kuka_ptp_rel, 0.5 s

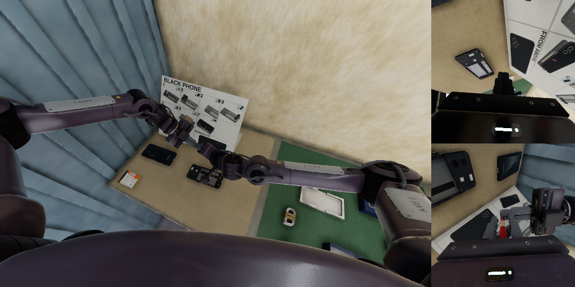R joints 58 33 -97 111 2 -39 135, 481 101 977, 61 61 -50, 3 61 79, 26. L joints 90 51 -111 94 -43 26 11, 502 126 963, -2 -60 -80, 79 -50 35, 1. Torso joints 809. Base. Head 5 54. Camera 129 8 1510, 58 5 -81, 9 -100 0

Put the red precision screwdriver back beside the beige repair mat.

R: PTP_REL {A1 -0.07, A2 2.04, A3 -0.01, A4 2.74, A5 0.23, A6 -0.70, A7 -0.46}
L: PTP_REL {A1 0.01, A2 0.02, A3 0.01, A4 0.08, A5 0.00, A6 -0.06, A7 0.04}
L: GRIP(0.4)
